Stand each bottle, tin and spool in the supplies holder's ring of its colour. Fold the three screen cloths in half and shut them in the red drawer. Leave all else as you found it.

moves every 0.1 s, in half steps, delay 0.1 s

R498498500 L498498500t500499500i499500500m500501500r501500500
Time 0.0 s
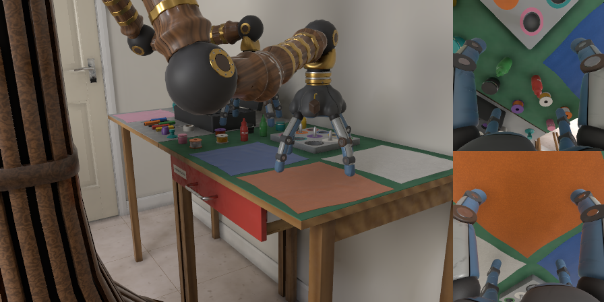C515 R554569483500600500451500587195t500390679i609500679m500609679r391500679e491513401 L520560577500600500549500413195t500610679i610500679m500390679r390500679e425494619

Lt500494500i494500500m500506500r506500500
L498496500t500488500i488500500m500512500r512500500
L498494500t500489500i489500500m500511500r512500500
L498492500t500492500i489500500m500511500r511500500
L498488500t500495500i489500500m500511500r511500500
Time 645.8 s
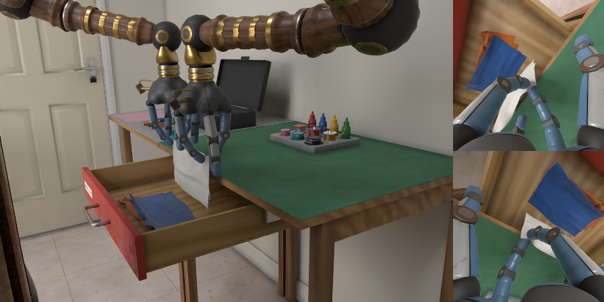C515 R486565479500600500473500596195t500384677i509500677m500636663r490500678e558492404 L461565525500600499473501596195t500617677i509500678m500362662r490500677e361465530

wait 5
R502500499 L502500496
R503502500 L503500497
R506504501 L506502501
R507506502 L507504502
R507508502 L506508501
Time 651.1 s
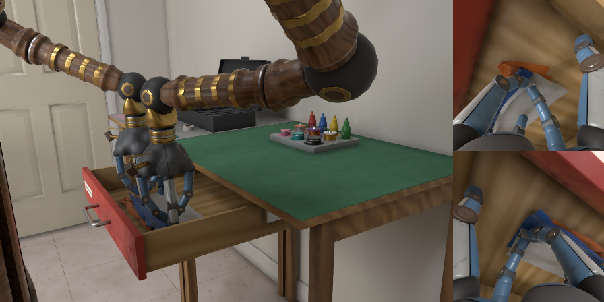C515 R464597467500600500473500596195t500384677i509500678m500636663r490500678e544510403 L439597512500600499473501596195t500617677i513500678m500362662r493500676e346479515

Li505500500
Li505500500
Li505500500
Li505500500
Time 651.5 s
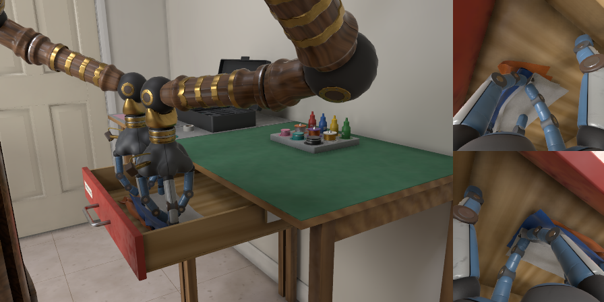C515 R464597467500600500473500596195t500384677i509500678m500636663r490500678e544510403 L439597512500600499473501596195t500617677i519500679m500362662r496500674e346479515

Li505500500
Li506500501
hold
hold
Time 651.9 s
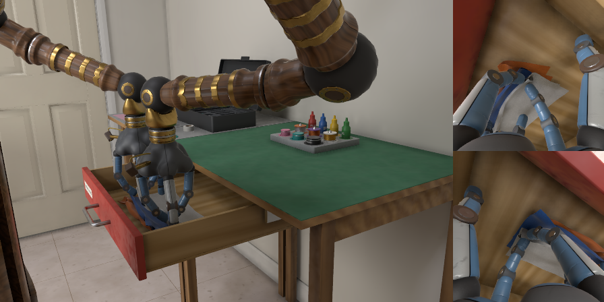C515 R464597467500600500473500596195t500384677i509500678m500636663r490500678e544510403 L439597512500600499473501596195t500617677i525500679m500362662r497500674e346479515

Li501500500
hold
Ri505500501
hold
Ri505500501
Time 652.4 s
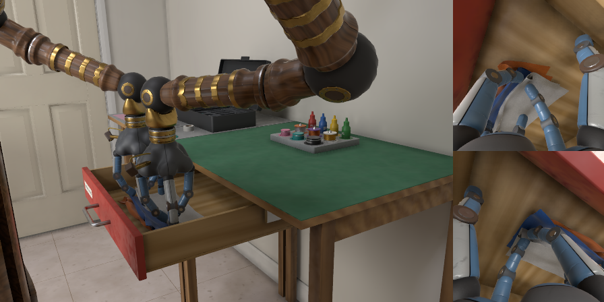C515 R464597467500600500473500596195t500384677i512500678m500636663r492500677e544510403 L439597512500600499473501596195t500617677i527500679m500362662r497500674e346479515

Ri505500500
Ri505500500
Ri505500500
Ri505500500
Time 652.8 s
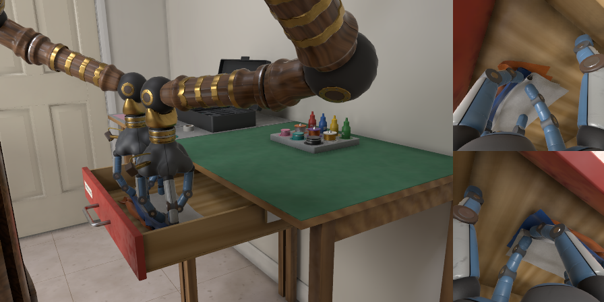C515 R464597467500600500473500596195t500384677i518500678m500636663r496500675e544510403 L439597512500600499473501596195t500617677i527500679m500362662r497500674e346479515

Ri505500500
Ri505500500
Ri506500501
hold
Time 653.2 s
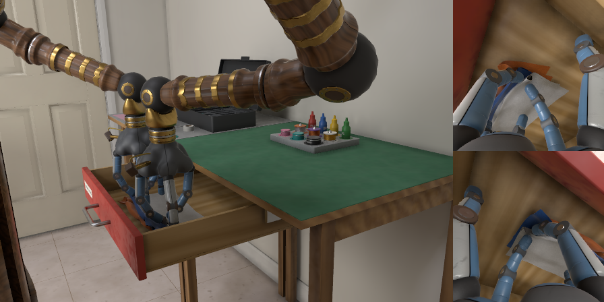C515 R464597467500600500473500596195t500384677i524500678m500636663r497500674e544510403 L439597512500600499473501596195t500617677i527500679m500362662r497500674e346479515

hold
hold
hold
R497496497 L496496495
R493492495 L493492495
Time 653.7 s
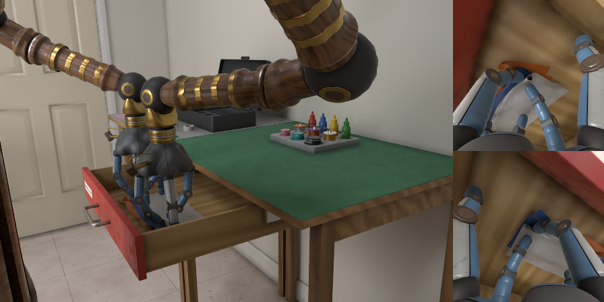C515 R464597467500600500473500596195t500384677i527500679m500636663r497500674e544510403 L438596512500600499473501596195t500617677i527500679m500362662r497500674e346479515

R492488494 L492488494
R491484492 L491484492
R494478492 L492478494
R495474494 L493472495
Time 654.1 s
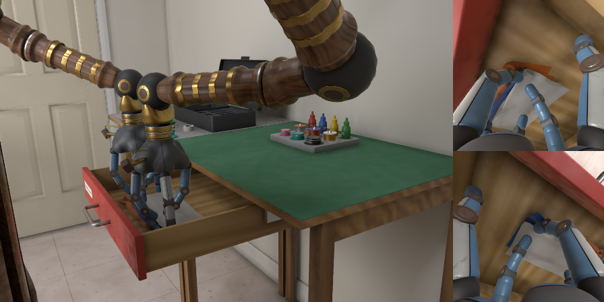C515 R462594466500600500473500596195t500384677i527500679m500636663r497500674e544510403 L437594511500600499473500596195t500617677i527500679m500362662r497500674e344477515

R499476496 L496476498
hold
hold
R500490497t500507503i501501503m500493506r492501506 L499490498t500493504i501499503m500507506r492499506
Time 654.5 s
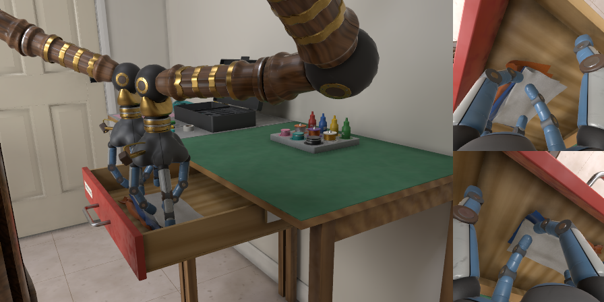C515 R462590465500600500473500596195t500384677i527500679m500636663r497500674e545508403 L436590511500600499473500596195t500617677i527500679m500362662r497500674e343474515

R500480497t500547514i505506510m499448525r475503514 L499478498t500453514i505495510m500551527r475497514
R500466497t500587511m499398525 L499462498t500413511m499601528
R501454494t500612489m499413517 L499448498t500387489m499589519r485498507
R502440496t500594471m500448503r492501503 L494434499t500405470m499554504r493499503
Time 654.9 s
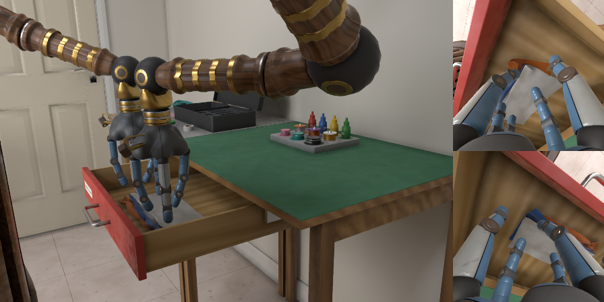C515 R462586465500600500473500596138t500431692i534504689m499589687r476503687e546507404 L436586512500600499473501596142t500569692i534496689m500407687r477497686e342471515

R503430495m500483499e514470514 L486430496t500446474r495500502
R510428487m500491499e519468510 L468436490498500504500m500512498r497500501
R519432479t500508493m500493499r499500500e524474498 L448448484495498509500t500491492
R532446466t500506495e534482482 L433466478493498514500
